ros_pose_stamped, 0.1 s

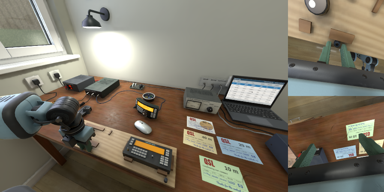R 412 -317 193, 0 0 -100, 0 100 0, 110. L 385 339 26, 0 -1 -100, 5 -100 1, 25. Base. Camera 241 28 436, 80 26 -53, 31 -95 0
right_pose: {position: {x: 0.4123, y: -0.3170, z: 0.1934}, orientation: {x: 0.000, y: 1.000, z: 0.000, w: 0.000}}
right_gripper: {position: 0.1100}
left_pose: {position: {x: 0.3848, y: 0.3394, z: 0.0257}, orientation: {x: 1.000, y: 0.023, z: 0.001, w: 0.003}}
left_gripper: {position: 0.0250}
base: {forward: 0.0000, left: 0.0000, turn_left: 0.000}

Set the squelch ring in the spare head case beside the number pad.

left_gripper: {position: 0.0210}
base: {forward: 0.0000, left: 0.0002, turn_left: 0.000}
